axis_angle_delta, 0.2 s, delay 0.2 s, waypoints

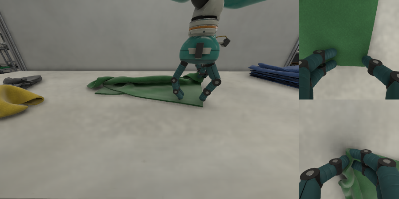R 635 -214 851, -8 -1 -100, -100 0 8, 0, tips 0 -7 142, 12 8 145, -12 10 145. L 479 -122 826, -1 -1 -100, -36 -93 1, 43, tips 0 31 146, 12 -29 147, -12 -30 147. Base. Head 0 25. Camera 188 0 944, 91 0 -42, 0 -100 0

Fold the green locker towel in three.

right position: 0.1 0.0 0.0; thumb: 0.0 2.4 -1.4; index: 0.0 -1.9 -1.0; middle: 0.0 -2.1 -1.1
left position: 0.0 0.0 -0.2; rotation: 0.35 -0.34 0.87 0.9; gripper: 4.4; thumb: 0.0 0.0 0.0; index: 0.0 -0.1 0.0; middle: 0.0 0.0 0.0
base: 0.0 0.0 0.0
head: 0.0 -0.2
